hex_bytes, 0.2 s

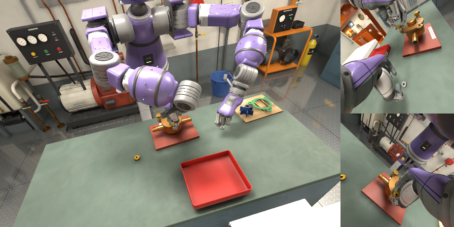R -43 493 495, 0 100 0, -44 0 90, 16, tips 16 31 124, 23 61 125, 6 62 125, -10 41 58. L 172 566 549, 0 100 0, 69 0 72, 16, tips 17 -25 106, 17 -69 108, 6 -43 74, -10 -40 66. Base. Camera 607, -8 66 75, 99 12 0

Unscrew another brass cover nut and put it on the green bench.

8037FC8018107E92C3FDB8008008008008008008008008008008077F2800800800800800800D72800800800800800800800800800800800800800800800
